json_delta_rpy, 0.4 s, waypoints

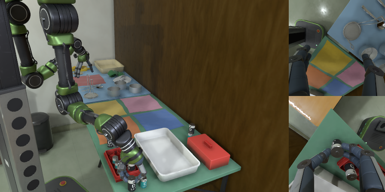R 86 -634 858, 0 0 -100, -39 92 0, 24, tips 0 -22 144, 12 19 146, -12 20 146. L 462 202 1026, 0 0 -100, 98 17 0, 126, tips 0 75 145, 12 -74 147, -12 -74 147. Base. Camera -408 -1111 1523, 70 60 -40, 66 -75 3

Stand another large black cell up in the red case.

{"right": {"position": {"x": 0.4, "y": 0.7, "z": 16.3}, "grip": 0.08, "thumb": {"thumb_x": 0.0, "thumb_y": 16.8, "thumb_z": -6.2}, "index": {"index_x": 0.0, "index_y": -14.0, "index_z": -5.0}, "middle": {"middle_x": 0.0, "middle_y": -14.0, "middle_z": -4.5}}, "left": {"position": {"x": 0.1, "y": 0.3, "z": -0.1}}, "base": {"forward": 0.1, "left": -0.2, "turn_left": 0.0}}
